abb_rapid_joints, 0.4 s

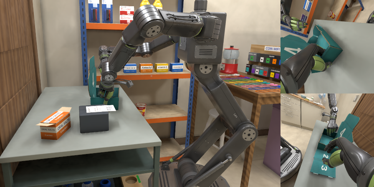R joints 58 34 -54 60 112 -88 -65, 493 -162 105, -31 24 -92, 7 97 23, 25, tips 15 27 124, 23 67 125, 7 67 126, -10 40 67, -21 39 60. L joints 96 37 -138 90 -20 17 71, 498 142 24, 32 -3 -95, 8 100 0, 3, tips 17 -36 125, 24 -56 125, 5 -54 124, -10 -43 54, -22 -41 51. Torso joints 422. Base. Camera 343 1208 372, -2 -97 -26, -100 2 2
T_ROB_R: MoveAbsJ [57.8,33.6,-53.7,59.7,112.5,-88.0,-64.7], vmax, fine, tool0;
T_ROB_R: g_MoveTo 24.9;
T_ROB_R: Set_thumb [14.5,27.2,123.9];
T_ROB_R: Set_index [23.4,67.1,125.3];
T_ROB_R: Set_middle [6.7,67.2,125.5];
T_ROB_R: Set_ring [-10.1,40.0,66.6];
T_ROB_R: Set_little [-21.2,38.8,60.1];
T_ROB_L: MoveAbsJ [96.2,36.5,-137.7,90.0,-19.8,16.8,70.6], vmax, fine, tool0;
T_ROB_L: g_MoveTo 3.3;
T_ROB_L: Set_thumb [17.1,-36.4,124.7];
T_ROB_L: Set_index [23.9,-55.9,124.9];
T_ROB_L: Set_middle [4.8,-53.6,124.1];
T_ROB_L: Set_ring [-10.0,-43.3,53.9];
T_ROB_L: Set_little [-21.8,-41.3,51.0];
Set_torso [422.0];
Set_base [0.0,0.0,0.0];

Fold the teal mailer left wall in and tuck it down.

T_ROB_R: MoveAbsJ [57.0,34.8,-53.4,61.9,111.8,-85.6,-62.2], vmax, fine, tool0;
T_ROB_R: g_MoveTo 28.3;
T_ROB_R: Set_thumb [14.6,22.6,124.4];
T_ROB_R: Set_index [23.4,71.1,125.3];
T_ROB_R: Set_middle [6.7,71.1,125.5];
T_ROB_R: Set_ring [-10.2,40.2,66.4];
T_ROB_R: Set_little [-20.9,38.7,60.2];
T_ROB_L: MoveAbsJ [93.7,36.1,-136.8,88.1,-19.6,17.4,69.9], vmax, fine, tool0;
T_ROB_L: g_MoveTo 0.3;
T_ROB_L: Set_thumb [18.8,-65.3,111.8];
T_ROB_L: Set_index [21.4,-44.5,119.9];
T_ROB_L: Set_middle [5.1,-43.3,118.6];
T_ROB_L: Set_ring [-9.9,-42.6,56.4];
T_ROB_L: Set_little [-21.3,-41.3,51.2];
Set_base [0.1,0.0,0.0];
